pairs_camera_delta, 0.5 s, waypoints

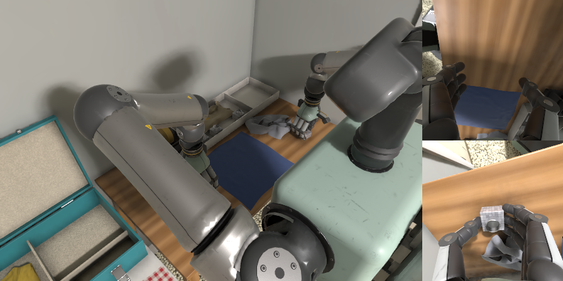R 391 -39 1271, 3 72 69, -81 42 -41, 35, tips 0 -27 145, 23 26 147, 0 26 147, -23 24 146. L -49 136 977, 3 73 69, -76 -43 48, 99, tips 0 59 145, 23 -57 147, 0 -57 147, -23 -58 147. Base. Camera 886, -3 -72 -69

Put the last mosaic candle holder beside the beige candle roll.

R: position x=-2 y=-15 z=-14 grip=-15 thumb thumb_x=+0 thumb_y=+12 thumb_z=-3 index index_x=+0 index_y=-7 index_z=-1 middle middle_x=+0 middle_y=-7 middle_z=-2 ring ring_x=+0 ring_y=-5 ring_z=-1 | L: position x=+0 y=+0 z=+0 grip=+1 thumb thumb_x=+0 thumb_y=+0 thumb_z=+0 index index_x=+0 index_y=+0 index_z=+0 middle middle_x=+0 middle_y=+0 middle_z=+0 ring ring_x=+0 ring_y=+0 ring_z=+0 | base forward=+0 left=+0 turn_left=+0.0
